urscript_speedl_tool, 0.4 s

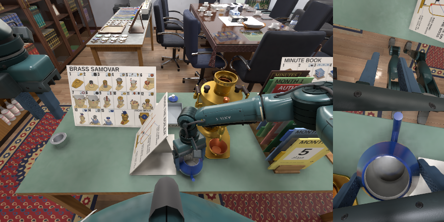R 92 560 282, 10 97 -22, -92 1 -39, 98. L -257 233 231, 0 100 1, 100 0 0, 32. Base. Head 0 45. Camera 609, 0 70 71, 100 0 0

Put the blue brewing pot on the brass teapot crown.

speedl(in_tool([0.020, -0.001, -0.100, 0.00, 0.00, 0.00]), a=5) # right
rq_move(51) # right
speedl(in_tool([0.000, 0.000, 0.000, 0.00, 0.00, 0.00]), a=5) # left
rq_move(180) # left
set_base([0.000, 0.000, 0.000])
set_head([0.00, 0.00])
